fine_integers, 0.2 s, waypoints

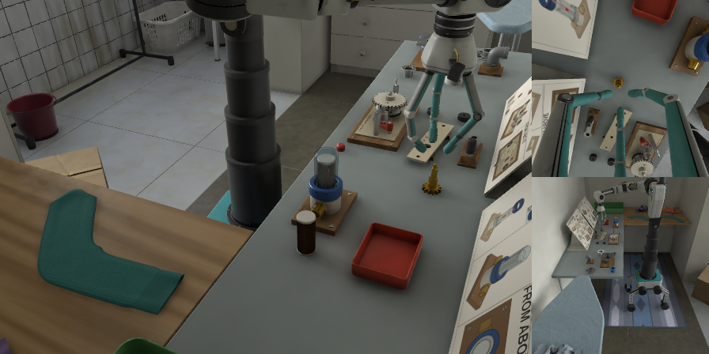R 509 -305 912, 0 0 -100, -95 31 0, 34, tips 0 -24 199, 20 12 199, -20 12 199. Base. Camera 543 -1125 1377, -34 76 -56, 92 38 -5
50936,-30484,91200,18462,-25411,-65,3389,0,-2360,19909,2018,1152,19917,-2006,1164,19942,0,0,0

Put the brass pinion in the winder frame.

51632,-31740,91155,18475,-25418,25,3372,0,-2365,19906,1951,1166,19946,-1995,1199,19926,1,-2,0
